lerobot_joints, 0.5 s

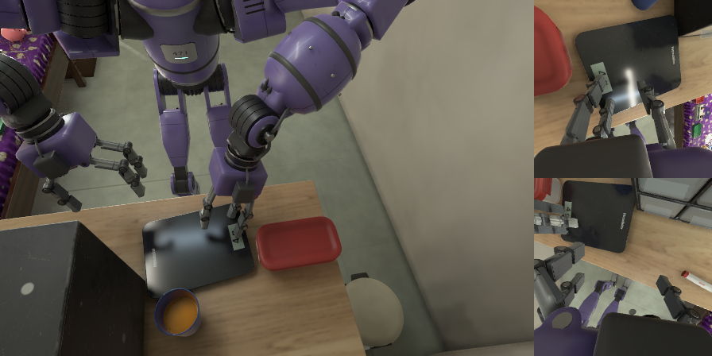R joints 127 95 -91 133 -81 60 -118, 490 -147 120, 25 30 -92, 10 -96 -28, 128. L joints -35 147 59 115 104 -39 73, 541 58 56, 24 -31 -92, 5 -94 33, 55. Torso joints 430. Camera 830 75 664, -52 14 -84, 18 98 5
{"right_j1.pos": 126.6, "right_j2.pos": 95.2, "right_j3.pos": -90.7, "right_j4.pos": 133.1, "right_j5.pos": -80.7, "right_j6.pos": 59.7, "right_j7.pos": -118.5, "right_grip.pos": 100, "left_j1.pos": -35.1, "left_j2.pos": 146.7, "left_j3.pos": 59.1, "left_j4.pos": 115.3, "left_j5.pos": 103.9, "left_j6.pos": -39.0, "left_j7.pos": 72.7, "left_grip.pos": 43, "t1.pos": 429.7}

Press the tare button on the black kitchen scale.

{"right_j1.pos": 127.1, "right_j2.pos": 96.8, "right_j3.pos": -90.6, "right_j4.pos": 133.6, "right_j5.pos": -79.2, "right_j6.pos": 60.6, "right_j7.pos": -119.8, "right_grip.pos": 100, "left_j1.pos": -37.1, "left_j2.pos": 146.9, "left_j3.pos": 59.9, "left_j4.pos": 115.0, "left_j5.pos": 102.3, "left_j6.pos": -38.7, "left_j7.pos": 73.3, "left_grip.pos": 42, "t1.pos": 430.4}
